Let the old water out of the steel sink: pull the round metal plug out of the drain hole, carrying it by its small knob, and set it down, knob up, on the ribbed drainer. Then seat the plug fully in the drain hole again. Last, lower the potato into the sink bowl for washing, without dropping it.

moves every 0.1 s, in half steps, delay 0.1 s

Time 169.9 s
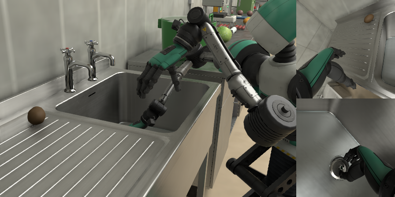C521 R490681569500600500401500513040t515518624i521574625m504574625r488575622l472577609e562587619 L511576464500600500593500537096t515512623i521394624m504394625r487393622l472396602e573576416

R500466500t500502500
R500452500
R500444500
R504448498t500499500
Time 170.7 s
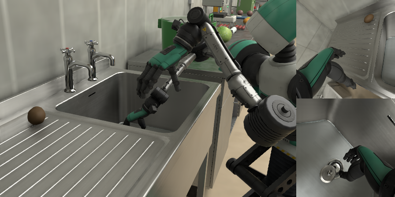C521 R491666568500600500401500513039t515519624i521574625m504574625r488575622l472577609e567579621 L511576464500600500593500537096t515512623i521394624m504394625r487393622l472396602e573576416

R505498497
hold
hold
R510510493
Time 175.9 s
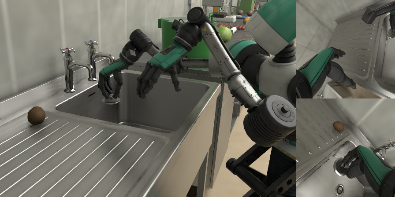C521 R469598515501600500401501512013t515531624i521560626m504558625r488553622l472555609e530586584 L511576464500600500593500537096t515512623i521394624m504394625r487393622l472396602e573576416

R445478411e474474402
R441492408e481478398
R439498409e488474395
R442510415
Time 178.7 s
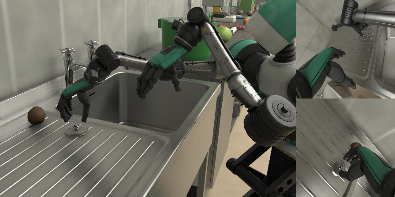C521 R446604480500600500401500513040t515519625i521574626m504574625r488573622l472576609e525580540 L511576464500600500593500537096t515512623i521394624m504394625r487393622l472396602e573576416

R500478500
hold
hold
R501516502
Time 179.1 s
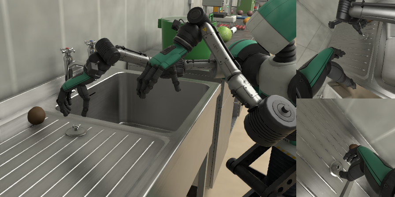C521 R446600480500600500401500512040t515519625i521574626m504574625r488575622l473577609e525577538 L511576464500600500593500537096t515512623i521394624m504394625r487393622l472396602e573576416

R501534502e496512511
R501544502
R500540500
R501536502
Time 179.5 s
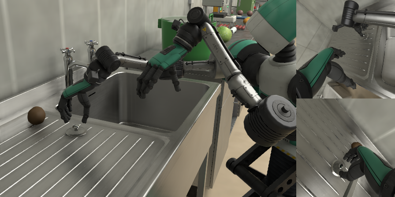C521 R446607480500600500401500513040t515519625i521574626m504574625r488575622l473577609e525579540 L511576464500600500593500537096t515512623i521394624m504394625r487393622l472396602e573576416

R500526500
hold
R502504499
hold
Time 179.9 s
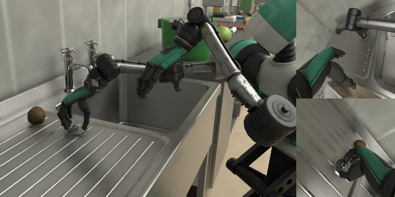C521 R446612480500600500401500513040t515519625i521574626m504574625r488575622l473577609e525583541 L511576464500600500593500537096t515512623i521394624m504394625r487393622l472396602e573576416

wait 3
Rt500507500i500494500m500495500r500495500l500496500
hold
Rt500506500i500494500m500495500r500495500l500496500
Rt500505500i500494500m500495500r500494500l500495500
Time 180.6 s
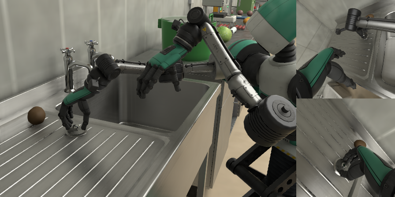C521 R446612480500600500401500513031t515524625i521570626m504570625r488571622l473574609e525583541 L511576464500600500593500537096t515512623i521394624m504394625r487393622l472396602e573576416

Rt500505500i500494500m500495500r500494500
Rt500505500i500494500m500495500r500494500l500495500
Rt500505500i500494500m500495500r500494500l500495500
Rt500505500i500494500m500495500r500494500l500495500
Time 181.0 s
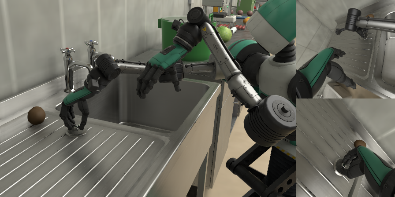C521 R446612480500600500401500513019t515530625i521563626m504564625r488564622l473569609e525583541 L511576464500600500593500537096t515512623i521394624m504394625r487393622l472396602e573576416

Rt500500499i500499499m500495500r500494500l500495500
Rt500500499m500495500r500494500l500495500
Rm500495500r500494500l500495500
Rt501506499i500495499m500500499r500497500l500493500
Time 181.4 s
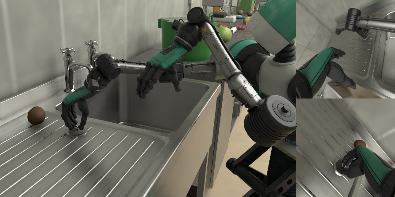C521 R446612480500600500401500513015t515530625i521561626m504559626r487556622l472562609e525583541 L511576464500600500593500537096t515512623i521394624m504394625r487393622l472396602e573576416

Rt501511498i500493499l500495500
Rt501512498m500500499
R501492502t501510497m501498499
R500480500t501509498
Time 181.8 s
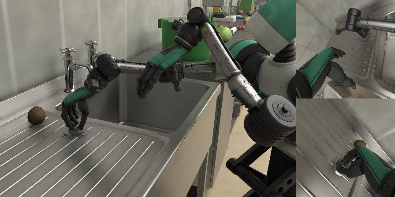C521 R446612480500600500401500513013t515532625i522561626m504560625r487553622l472556609e525583541 L511576464500600500593500537096t515512623i521394624m504394625r487393622l472396602e573576416

R501462502t501508498i499493498
R503446505m500497499
R510436522
R522434543
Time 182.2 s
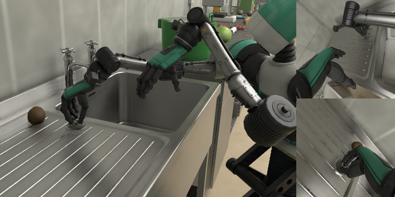C521 R446605481500600500401500513013t515532625i522561626m504560625r487553622l472555609e525580541 L510576464500600500593500537096t515512623i521394624m504394625r487393622l472396602e573576416

R533446566
R543468586t501510497i499492498e495510597
R548490597t501512496i499492497m500496498e501518610
R550502600e510520610
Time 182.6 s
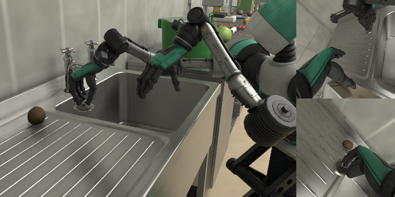C521 R453594493499600500401499513013t515532625i522561626m504559625r487553622l472555609e523579555 L511576464500600500593500537096t515512623i521394624m504394625r487393622l472396602e573576416

R549510599
R548520597
R548534592
R545546590
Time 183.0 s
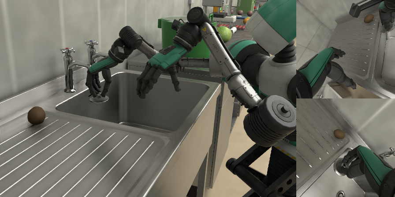C521 R463596513499600500401499512012t515532624i521560626m504559625r487553622l472555609e527584578 L511576464500600500593500537096t515512623i521394624m504394625r487393622l472396602e573576416

R543558586
R539566579
R537574573
R534578568e565492576
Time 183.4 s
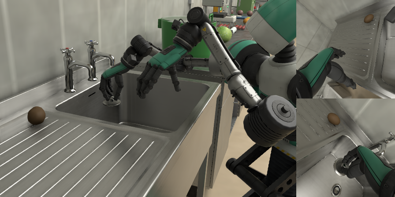C521 R472608531499600500401499512012t515532624i521561626m504559625r487553622l472555609e538588597 L511576464500600500593500537096t515512623i521394624m504394625r487393622l472396602e573576416

R533584564
R531586561
R528586560
R528586560
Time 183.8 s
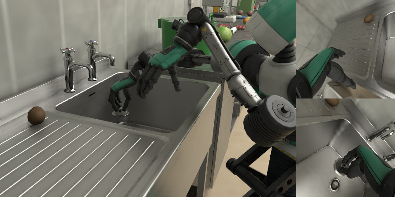C521 R478625545500600500401500513012t515532624i521561626m504559625r487553622l472555609e551586612 L511576464500600500593500537096t515512623i521394624m504394625r487393622l472396602e573576416

R530586559
R530586559
R529586557
R527590553
